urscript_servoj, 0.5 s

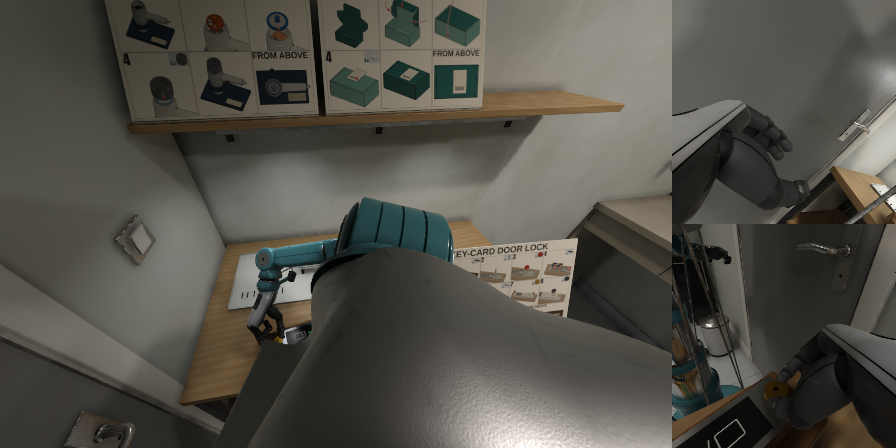R joints 7 45 -22 73 99 -81 -58, 268 -296 910, -54 30 -79, 49 87 0, 8, tips 12 31 123, 15 63 125, 6 45 63. L joints -40 -5 43 86 115 -83 -42, 117 267 950, 34 -92 -18, -94 -35 -1, 38, tips 15 -20 124, 21 -74 125, 4 -74 125. Torso joints 491. Base. Head -76 40. Camera 43 -82 1557, 19 -74 -65, -97 -25 0
servoj([0.1292, 0.7810, -0.3860, 1.2822, 1.7221, -1.4218, -1.0166]) # right
rq_move(233) # right
set_thumb([0.012, 0.031, 0.123]) # right
set_index([0.015, 0.063, 0.125]) # right
set_middle([0.006, 0.045, 0.063]) # right
servoj([-0.7057, -0.0927, 0.7420, 1.5054, 2.0020, -1.4555, -0.7313]) # left
rq_move(153) # left
set_thumb([0.015, -0.020, 0.124]) # left
set_index([0.021, -0.074, 0.125]) # left
set_middle([0.004, -0.074, 0.125]) # left
set_torso([0.491])
set_base([0.000, 0.000, 0.0000])
set_head([-1.3208, 0.7066])

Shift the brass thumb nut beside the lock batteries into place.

servoj([-0.0127, 0.8072, -0.2878, 1.3672, 1.7728, -1.2790, -0.9259]) # right
rq_move(255) # right
set_thumb([0.022, 0.065, 0.107]) # right
set_index([0.022, 0.030, 0.108]) # right
servoj([-0.7056, -0.0910, 0.7434, 1.5010, 2.0044, -1.4588, -0.7334]) # left
rq_move(152) # left
set_thumb([0.015, -0.019, 0.124]) # left
set_base([0.000, 0.000, -0.0002])
